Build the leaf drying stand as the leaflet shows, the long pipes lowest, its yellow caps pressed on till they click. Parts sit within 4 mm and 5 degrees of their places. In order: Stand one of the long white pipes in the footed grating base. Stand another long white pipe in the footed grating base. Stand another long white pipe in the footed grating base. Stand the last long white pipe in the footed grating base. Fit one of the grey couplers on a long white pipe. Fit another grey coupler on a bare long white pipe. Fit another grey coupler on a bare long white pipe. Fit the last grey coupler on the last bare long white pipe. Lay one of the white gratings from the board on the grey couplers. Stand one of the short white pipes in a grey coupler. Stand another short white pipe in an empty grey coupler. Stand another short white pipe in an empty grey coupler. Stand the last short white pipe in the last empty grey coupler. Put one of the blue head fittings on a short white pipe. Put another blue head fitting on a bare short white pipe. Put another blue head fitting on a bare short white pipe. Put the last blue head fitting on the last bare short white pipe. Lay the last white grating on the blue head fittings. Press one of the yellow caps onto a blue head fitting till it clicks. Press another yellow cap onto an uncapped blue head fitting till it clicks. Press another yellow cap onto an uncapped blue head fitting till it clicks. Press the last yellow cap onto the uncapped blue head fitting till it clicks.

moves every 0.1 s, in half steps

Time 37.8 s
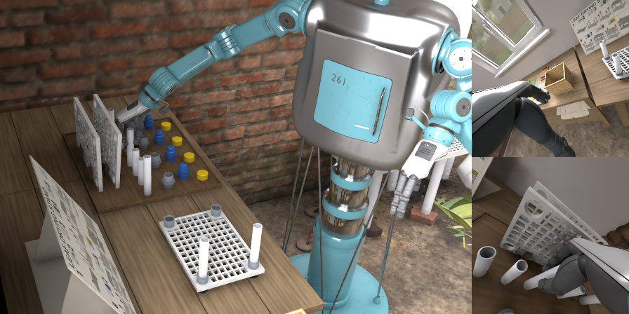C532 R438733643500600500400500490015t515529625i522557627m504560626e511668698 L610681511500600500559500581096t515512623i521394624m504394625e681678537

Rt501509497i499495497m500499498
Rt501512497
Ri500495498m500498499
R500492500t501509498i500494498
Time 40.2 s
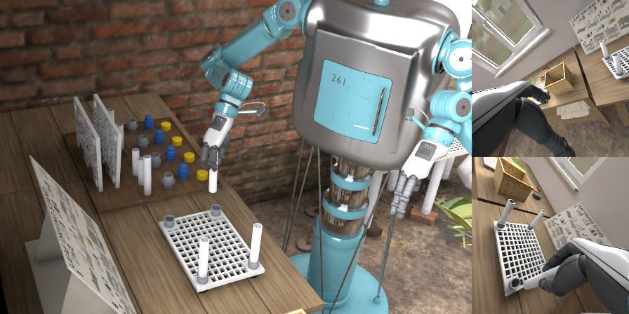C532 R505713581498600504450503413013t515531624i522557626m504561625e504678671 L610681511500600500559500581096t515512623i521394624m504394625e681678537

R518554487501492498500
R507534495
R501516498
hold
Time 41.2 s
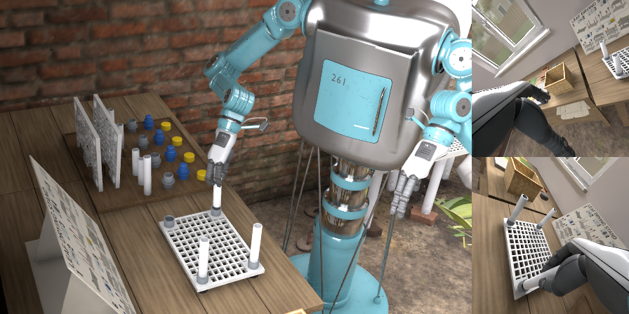C532 R508722579498600504453503412013t515531624i522557626m504561625e507681670 L610681511500600500559500581096t515512623i521394624m504394625e681678537

R498510499
R500510500
R502512501
R500512500
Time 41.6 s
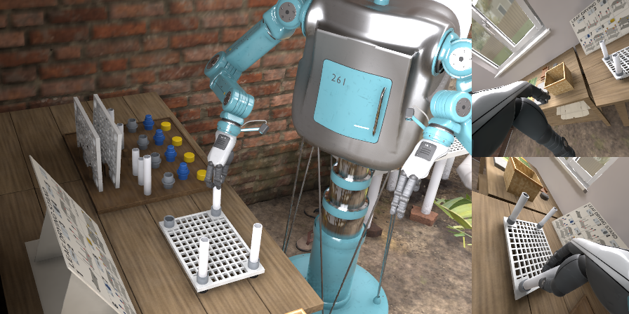C532 R508724579498600503453502412013t515531624i522557626m504561625e507682671 L610681511500600500559500581096t515512623i521394624m504394625e681678537

R500512500
R500510500
R500510500
R500510500
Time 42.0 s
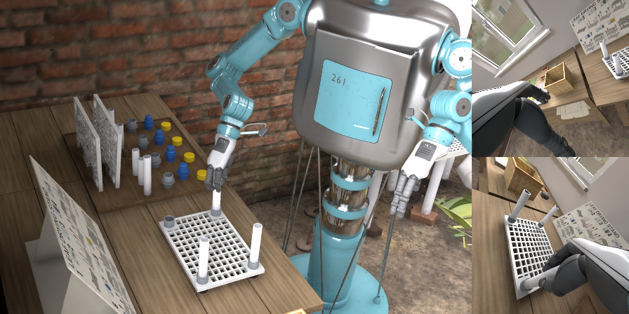C532 R508726579498600503453502412013t515531624i522557626m504561625e508682671 L610681511500600500559500581096t515512623i521394624m504394625e681678537

R500512500
R500512500
R500512500
R500508500
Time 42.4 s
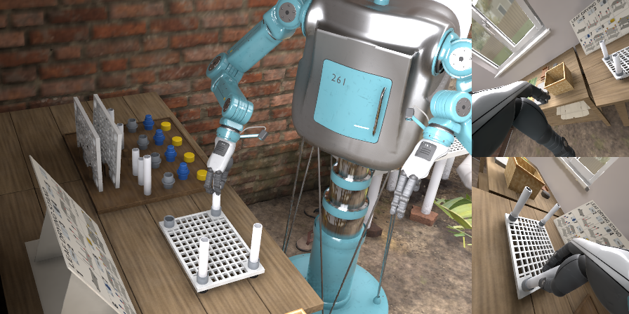C532 R508729579498600503453502412013t515531624i522557626m504561625e509683671 L610681511500600500559500581096t515512623i521394624m504394625e681678537

R500504500
hold
hold
Rt500504499i499496499m500498499
R500500500t500501500i500499500m500499500
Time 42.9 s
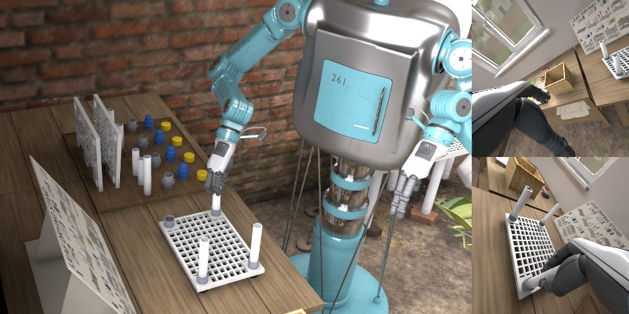C532 R508729579498600503453502412014t515530624i521557626m504561625e509683671 L610681511500600500559500581096t515512623i521394624m504394625e681678537

Rt500499500i500501500m500501500
Rt500499500i500502500m500502500
R500498500t500498500i500503500m500503500
R500494500t500498500i500503500m500503500
R500482500t500493500i500511500m500508500
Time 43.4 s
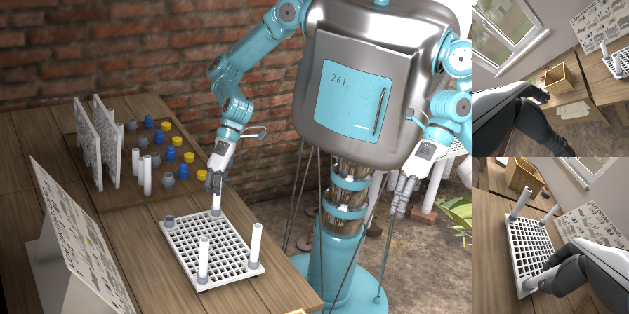C532 R508728579498600503453502412020t515527624i522561626m504564625e509683671 L610681511500600500559500581096t515512623i521394624m504394625e681678537

R500468500t500490500i500514500m500511500
R499444502t500493500
R495424502500502500500t500497500m500504500
R477424510500510500500
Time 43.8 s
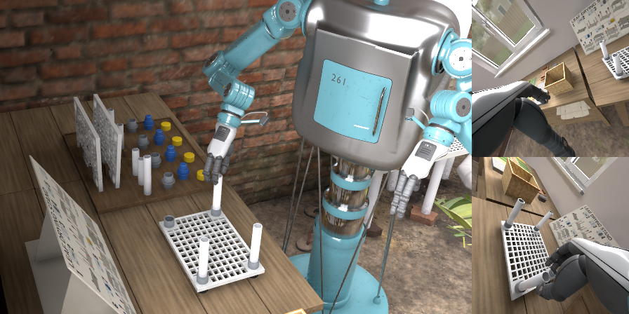C532 R507715579498600503452501412040t515519624i522574626m504574625e506681670 L610681511500600500559500581096t515512623i521394624m504394625e681678537

R451434524500518500500
R422450540500528500500
R398464552498536499500
R383482558498542499500
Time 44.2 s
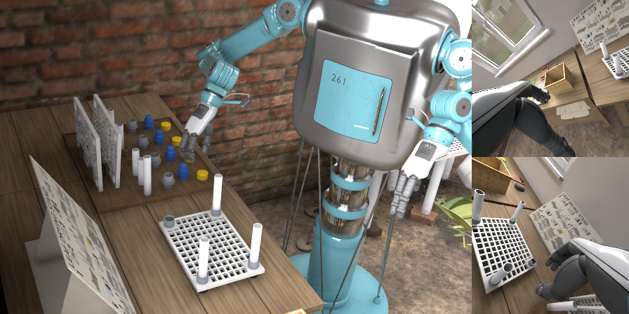C532 R489706588499600502434501425040t515519624i522574626m504574625e501673676 L610681511500600500559500581096t515512623i521394624m504394625e681678537

R380496561498544499500i499500499e485456549
R380514561498544499500
R385530559497540501500
R400544551499534502500
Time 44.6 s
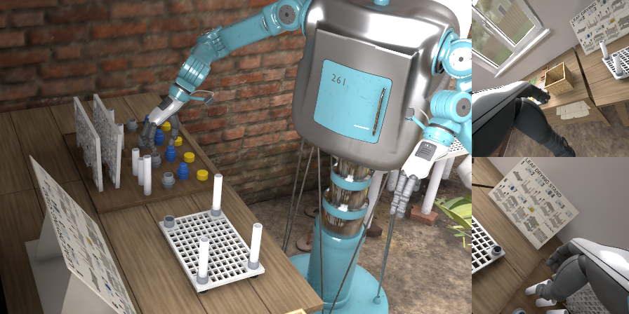C532 R465710601500600501414501448040t515519624i521574625m504574625e499666685 L610681511500600500559500581096t515512623i521394624m504394625e681678537

R422550540499526502500
R453546525
R478536511499504502500
R494520503
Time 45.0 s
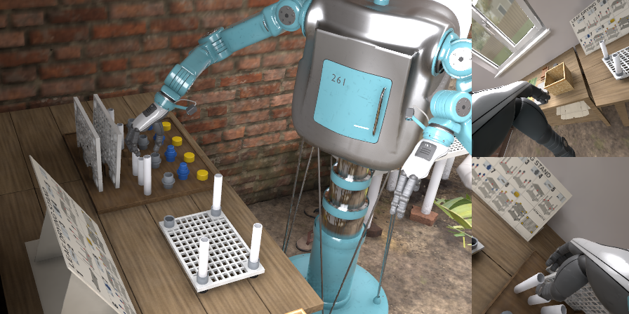C532 R456718606500600500410500456040t515519624i521574625m504574625e501667686 L610681511500600500559500581096t515512623i521394624m504394625e681678537

R500508500
hold
hold
hold
R500514500t500505500i500496500m500495500
